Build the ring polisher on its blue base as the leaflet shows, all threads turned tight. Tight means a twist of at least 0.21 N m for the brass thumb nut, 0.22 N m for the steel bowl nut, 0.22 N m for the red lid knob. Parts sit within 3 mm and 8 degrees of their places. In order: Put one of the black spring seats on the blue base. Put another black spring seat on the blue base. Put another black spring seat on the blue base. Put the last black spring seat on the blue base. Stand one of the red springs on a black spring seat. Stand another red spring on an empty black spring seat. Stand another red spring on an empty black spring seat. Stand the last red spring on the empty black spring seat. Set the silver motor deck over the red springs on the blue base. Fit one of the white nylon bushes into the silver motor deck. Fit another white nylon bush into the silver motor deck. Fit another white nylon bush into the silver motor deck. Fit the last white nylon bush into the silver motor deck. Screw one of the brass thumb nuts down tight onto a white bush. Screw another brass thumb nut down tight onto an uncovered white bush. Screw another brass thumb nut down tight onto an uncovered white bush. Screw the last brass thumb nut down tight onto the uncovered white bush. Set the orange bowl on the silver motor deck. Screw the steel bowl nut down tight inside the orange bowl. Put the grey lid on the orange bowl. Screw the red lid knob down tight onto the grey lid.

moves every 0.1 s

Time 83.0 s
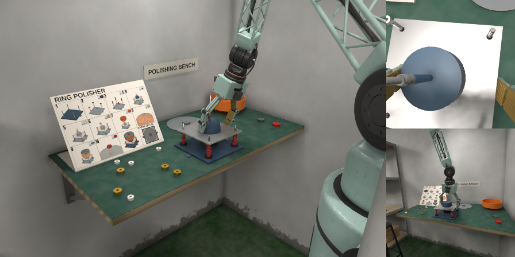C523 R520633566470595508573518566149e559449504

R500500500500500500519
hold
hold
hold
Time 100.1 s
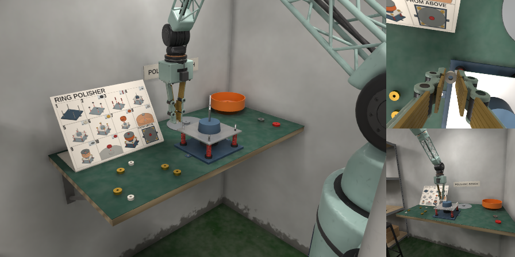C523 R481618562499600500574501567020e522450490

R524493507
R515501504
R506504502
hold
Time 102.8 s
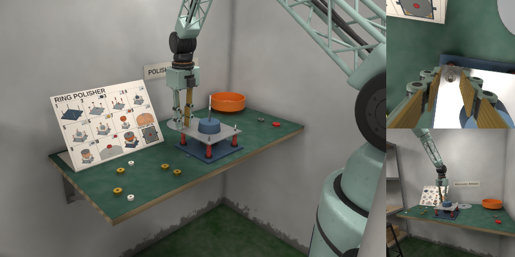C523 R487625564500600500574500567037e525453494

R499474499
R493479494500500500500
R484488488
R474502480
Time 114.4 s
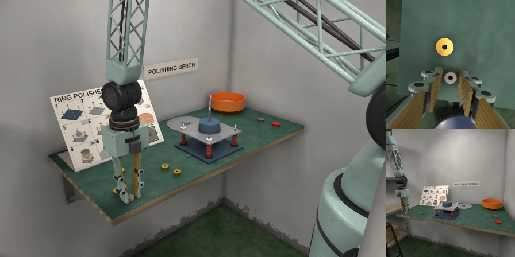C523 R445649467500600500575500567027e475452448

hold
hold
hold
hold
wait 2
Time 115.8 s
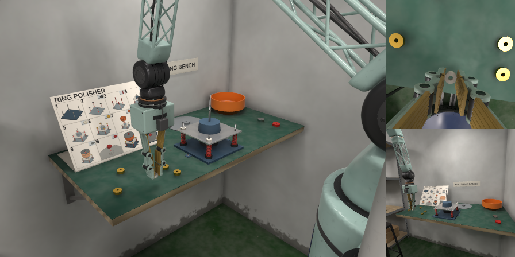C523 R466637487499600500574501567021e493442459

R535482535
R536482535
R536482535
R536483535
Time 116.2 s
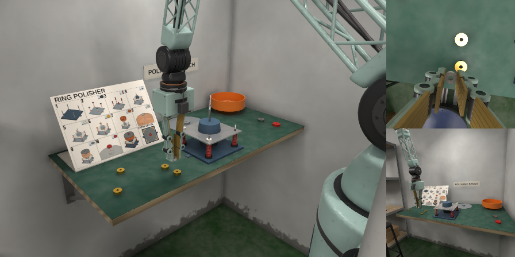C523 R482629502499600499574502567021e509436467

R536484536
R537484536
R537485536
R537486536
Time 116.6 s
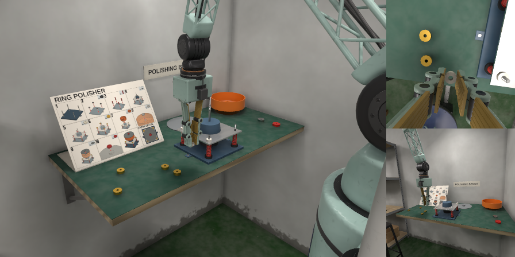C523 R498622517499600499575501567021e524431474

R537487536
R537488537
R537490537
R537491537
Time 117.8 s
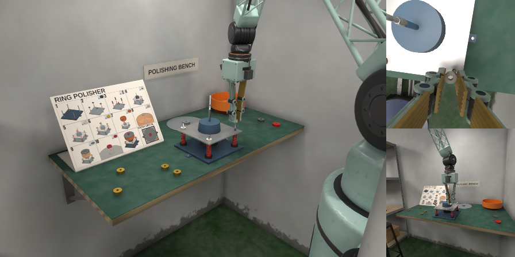C523 R543617560499600499574502567021e559436494

R504503505
R501501501
hold
hold
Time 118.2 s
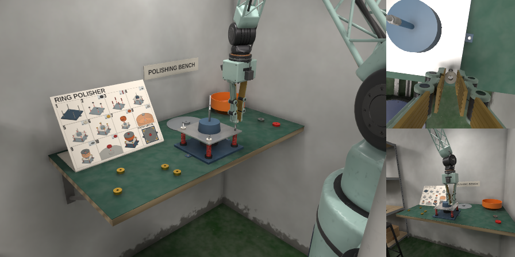C523 R543617561500600500574500567021e560436494

R500505500
R500509500
R500510501
R500509500
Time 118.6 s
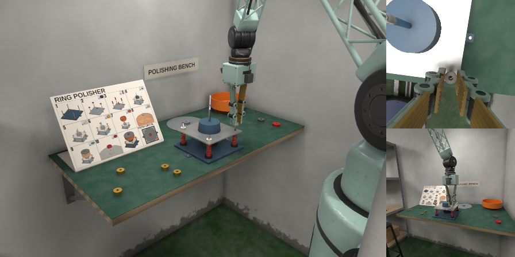C523 R543621561500600500574500567021e559438496

R500513500
R499516500
R499514500
R500509500
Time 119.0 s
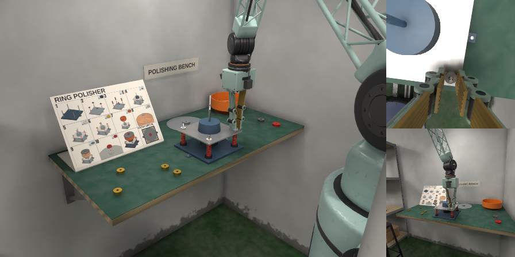C523 R543627561500600500574500567021e558442499

R500504500
R500501500500500500515
hold
hold
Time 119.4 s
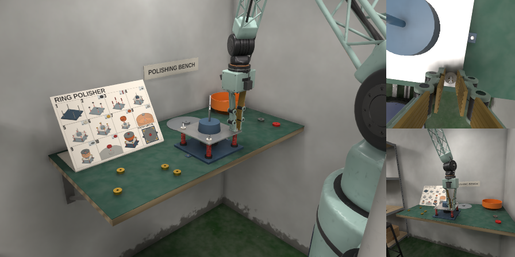C523 R543627561500600500574500567025e558443499

hold
hold
hold
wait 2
R500494500
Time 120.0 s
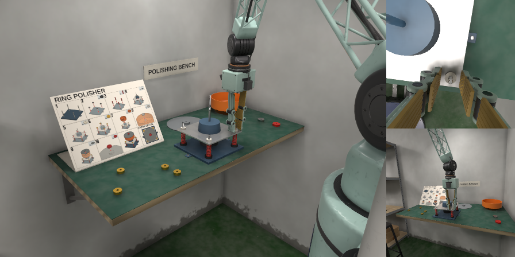C523 R543627561500600500574500567036e558443499

R500487500500500500508
R500478500
R499473499500499500500
R491474494500494500500
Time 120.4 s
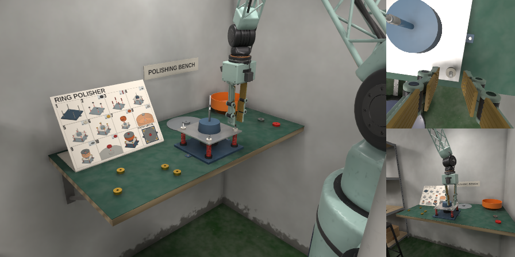C523 R543617560500600501573500568044e559437495

R481479488499488500500
R471486482499485500500
R465491478499483500500
R462495476500482500500
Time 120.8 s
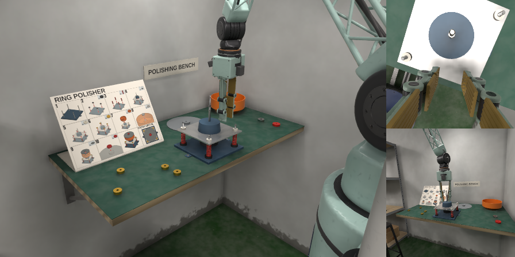C523 R529611552500600500555500583044e553431488

R462499477500482500500
R462501476499483500500
R462503477499483501500
R463506477499482501500
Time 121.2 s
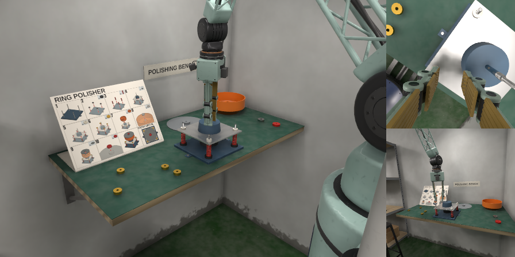C523 R513612542501600501531499595044e541430482

R463508476499482501500
R463511477499483501500
R464512477499483501500
R464514478499482501500
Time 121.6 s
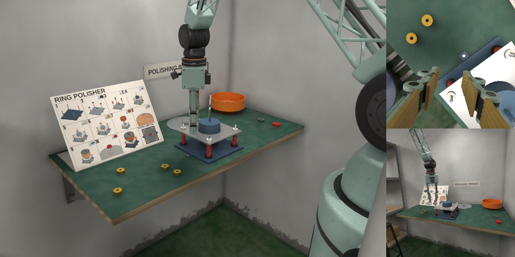C523 R496617532501600500504500600044e529432478

R465516478499482501500
R466520479499483501500
R467522480500483502500
R469526481500483502500
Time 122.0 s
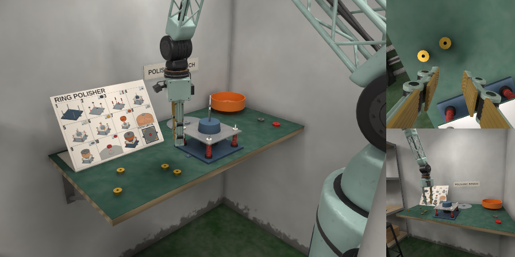C523 R481626523501600500477500597044e516438475

R472528482499483501500
R475530485499484501500
R480529487500485501500
R488523491500489502500
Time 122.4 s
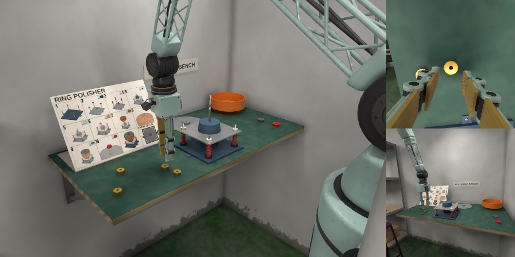C523 R471639516502600500454501589044e505448476

R493514495500493502500
R498506498
hold
hold
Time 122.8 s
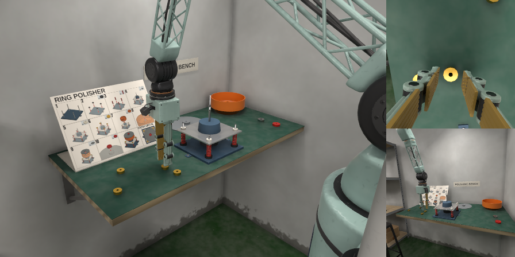C523 R470641515500600500450500587044e502450477

hold
R500503500500504500500
R500507500500508500500
R500513500500507500500
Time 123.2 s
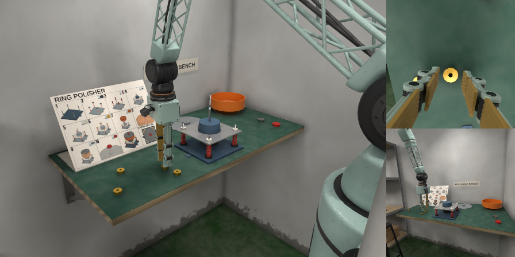C523 R470644516500600500457500590044e502451477

R500516500500505500500
R500515500
R500510500
R500504500
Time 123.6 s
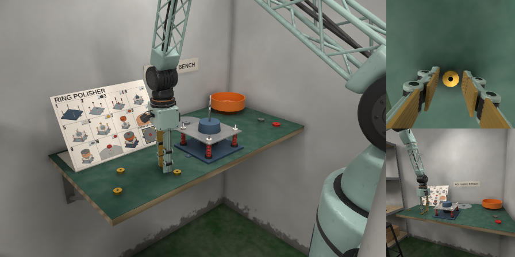C523 R470649515500600499460501591044e500456480

hold
hold
R500500500500500500472
hold
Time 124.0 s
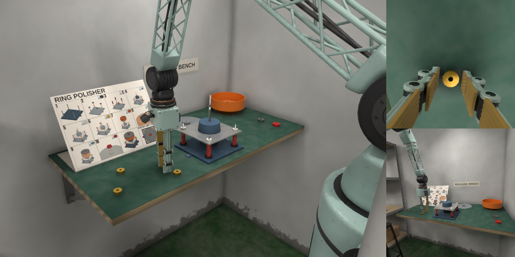C523 R470649515500600500460500591038e500456480

hold
hold
hold
hold
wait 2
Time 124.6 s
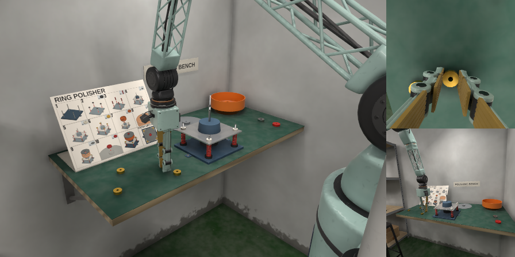C523 R470649515500600500460500591028e500456480

R504495503500498500500
R509489506500496500500
R517480510500493501500
R524472515500489500500
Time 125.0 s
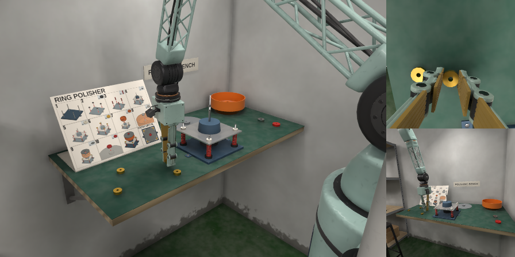C523 R476643519499600500452499588028e505452480

R531467519500486499500
R535466522499485499500
R538467524499485499500
R539468525500484499500
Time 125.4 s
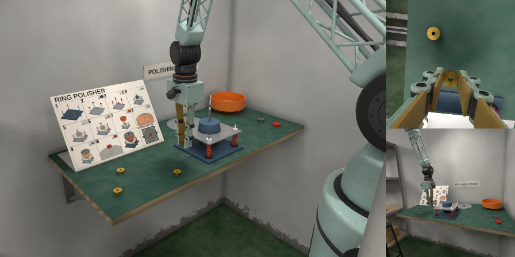C523 R491628529499600500433499574028e520441481

R540471525500484499500
R541473526500484498500
R542475527500485498500
R542478527500485499500
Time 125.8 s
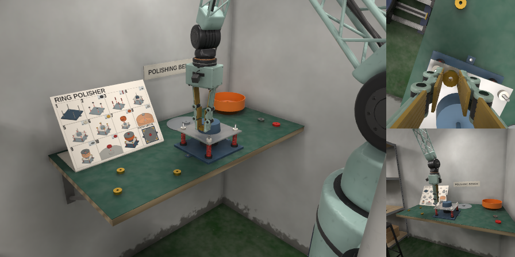C523 R509616540499600499417500556028e536433482

R544482528501484499500
R545486529501484499500
R546491528501484499500
R545499529501485499500
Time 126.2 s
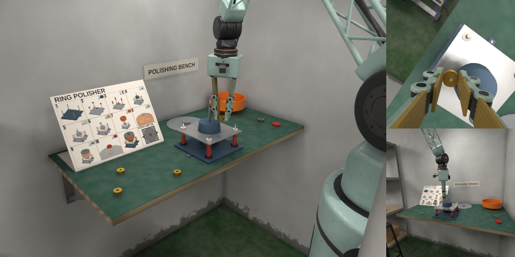C523 R529611552499600499406499533028e550430486

R541508526500486498500
R535514522501488498500
R523515515501492499500
R512512508502495499500
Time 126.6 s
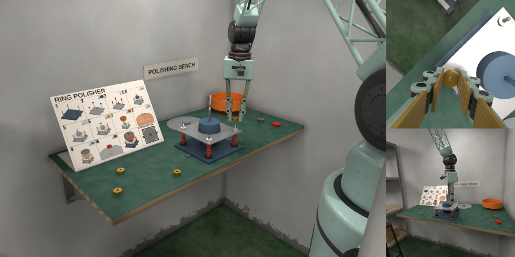C523 R543616560499600498402499518028e560436494

R504506503
R500502500501499499500
hold
hold
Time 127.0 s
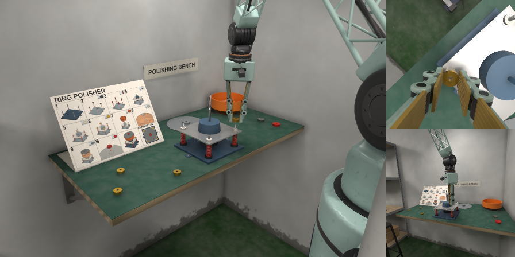C523 R543617561500600500401500516028e560436494

R500504500
R500508500
R500509500
R500508500
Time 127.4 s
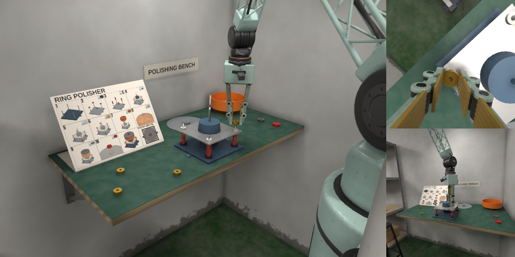C523 R543620561500600499401500516028e559438496

R500508500
R500509500
R500508500
R500506500500501500500
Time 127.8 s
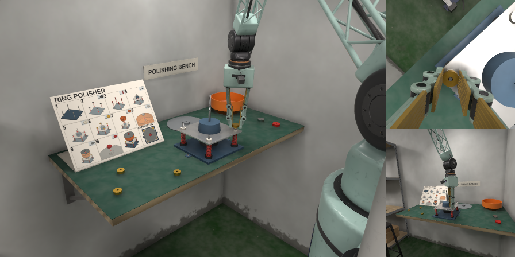C523 R543624561500600500401500516028e559441498

R500503500500508500500
R500501500500517500500
R500501500500528500500
R500501500500536500500
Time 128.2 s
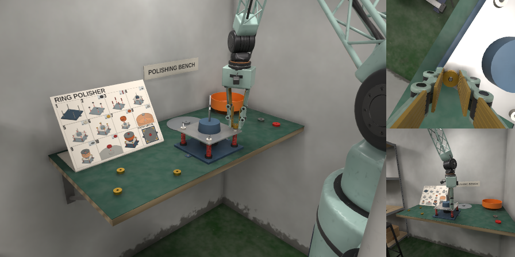C523 R543624561500600500412500547028e559441498

R500501500500540500500
R500501500500540500500
R500501500500540500500
R500501500500541500500
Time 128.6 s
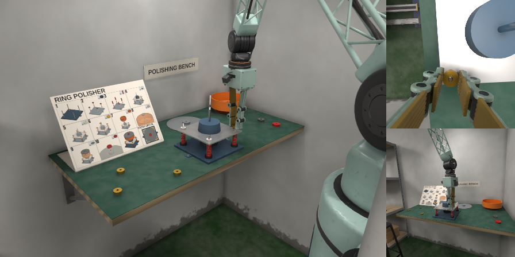C523 R543624561500600500455500590028e559441498

R500501500500541500500
R500501500500540500500
R500501500500540500500
R500501500500540500500
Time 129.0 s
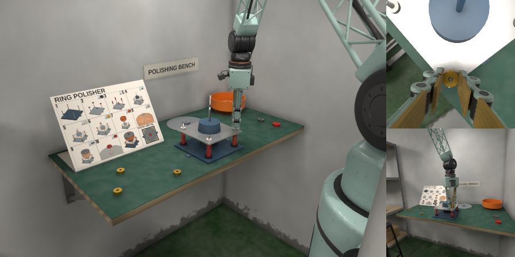C523 R543624561500600500516500599028e559441498

R500501500500540500500
R500501500500541500500
R500501500500541500500
R500501500500540500500
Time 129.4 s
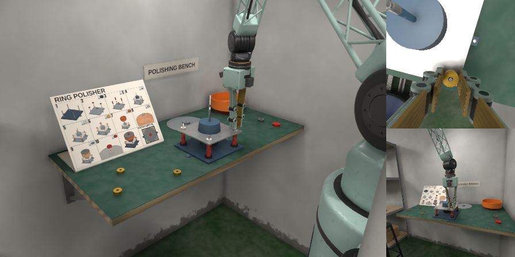C523 R543624561500600500571500571028e559441498

R500501500500540500500
R500501500500541500500
R500501500500541500500
R500501500500540500500
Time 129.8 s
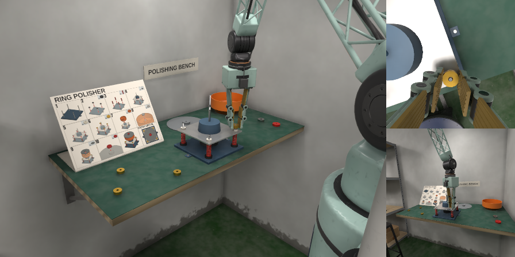C523 R543624561500600500599500516028e559441498

R500501500500540500500
R500501500500540500500
R500501500500540500500
R500501500500540500500
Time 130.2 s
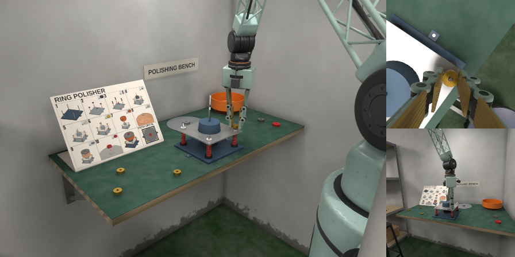C523 R543624561500600500590500456028e559441498

R500501500500541500500
R500501500500540500500
R500501500500540500500
R500501500500541500500
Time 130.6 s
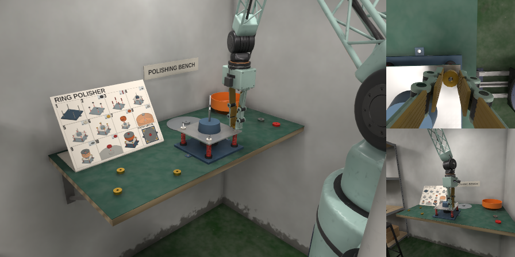C523 R543625561500600500547500412028e558441498

R500501500500540500500
R500501500500540500500
R500501500500540500500
R500501500500540500500
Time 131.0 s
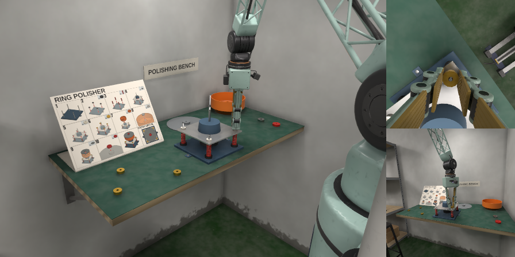C523 R543625561500600500486500401028e558441498

R500501500500541500500
R500501500500541500500
R500501500500540500500
R500501500500538500511
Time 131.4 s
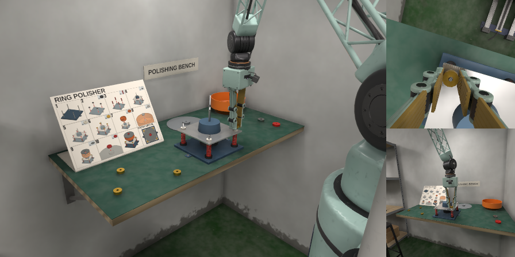C523 R543625561500600500431500428028e559441498

R500501500500531500500
R500501500500519500500
R500499500500501500500
R500497500500485500500
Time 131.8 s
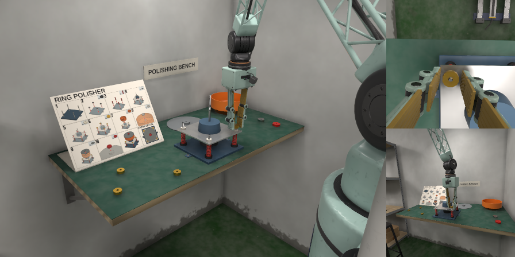C523 R543625561500600500420500440039e559441498

R500498500500471500500
R500500500500462500500
R500500500500460500500
R500500500500460500500
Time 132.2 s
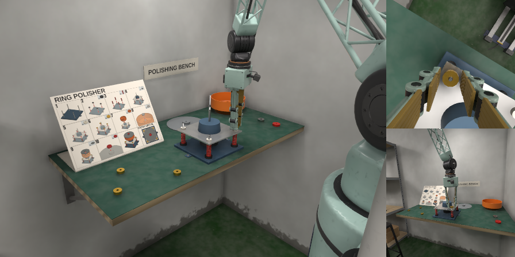C523 R543624561500600500464500407039e559441498

R500500500500459500500
R500500500500460500500
R500500500500460500500
R500500500500460500500
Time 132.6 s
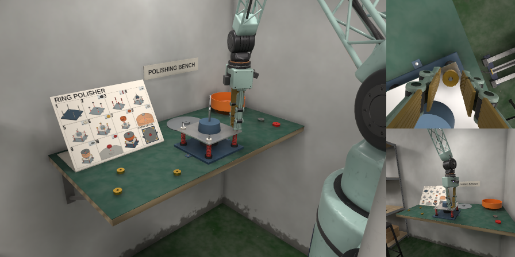C523 R543624561500600500525500403039e559441498

R500500500500460500500
R500500500500460500500
R500500500500460500500
R500500500500460500500
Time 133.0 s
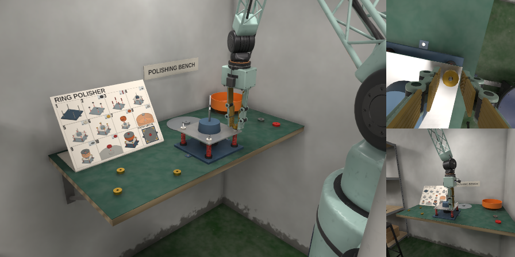C523 R543624561500600500577500436039e559441498

R500500500500460500500
R500500500500460500500
R500500500500460500500
R500500500500460500500
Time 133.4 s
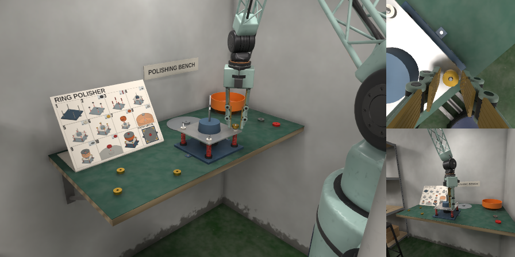C523 R543624561500600500600500493039e559441498

R500500500500460500500
R500500500500460500500
R500500500500460500500
R500500500500460500500
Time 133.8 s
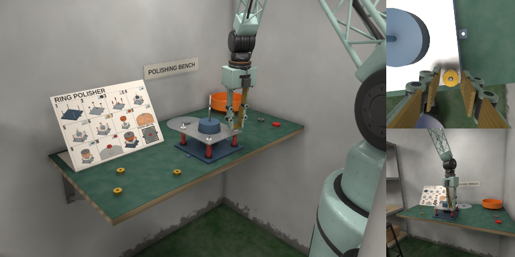C523 R543624561500600500585500552039e559441498

R500500500500460500500
R500500500500460500500
R500500500500460500500
R500500500500460500500
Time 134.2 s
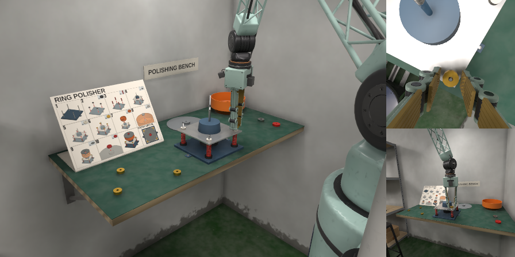C523 R543624561499600500539500592039e559441498

R500500500500461500500
R500500500500460500500
R500500500500460500500
R500500500500460500500
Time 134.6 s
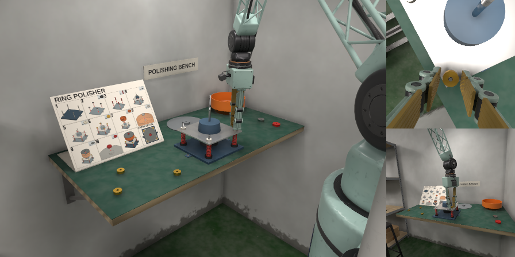C523 R543624561500600500479500598039e559441498

R500500500500460500500
R500500500500462500500
R500500500500469500500
R500500500500478500500
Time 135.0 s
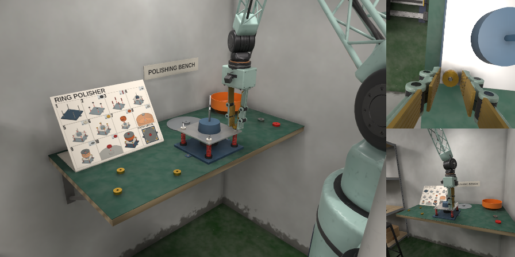C523 R543624561500600500433500574039e559441498

R500500500500489500500
hold
hold
R500500500500500500482
hold
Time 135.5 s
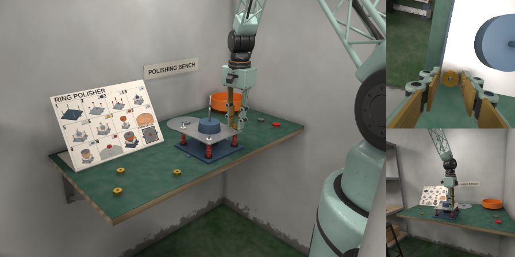C523 R543624561500600500429500570039e559441498

hold
hold
hold
hold
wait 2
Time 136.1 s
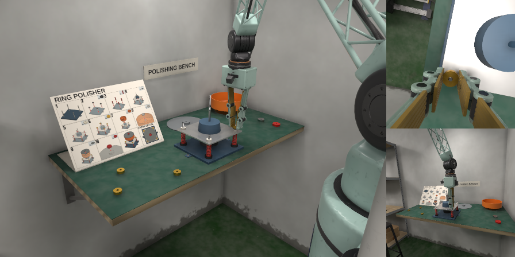C523 R543624561500600499428500570027e559441498

R500500500500508500500
R500500500500518500500
R500500500500528500500
R500500500500536500500
